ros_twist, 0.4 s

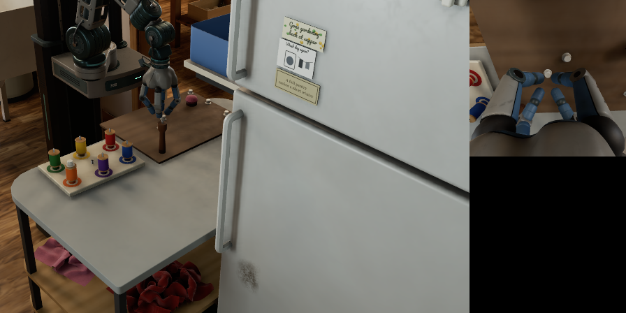R 484 -45 77, 0 0 -100, 72 69 0, 26, tips 0 -22 157, 22 0 157, 0 23 157, -23 0 158. Camera 1808 -1103 988, -57 62 -54, 70 71 7

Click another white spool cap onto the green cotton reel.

twist: {linear: {x: 0.000, y: 0.002, z: -0.084}, angular: {x: 0.00, y: 0.00, z: 0.00}}
gripper: {position: 0.026}
thumb: {thumb_x: 0.000, thumb_y: 0.000, thumb_z: 0.000}
index: {index_x: 0.000, index_y: 0.000, index_z: 0.000}
middle: {middle_x: 0.000, middle_y: 0.000, middle_z: 0.000}
ring: {ring_x: 0.000, ring_y: 0.000, ring_z: 0.000}
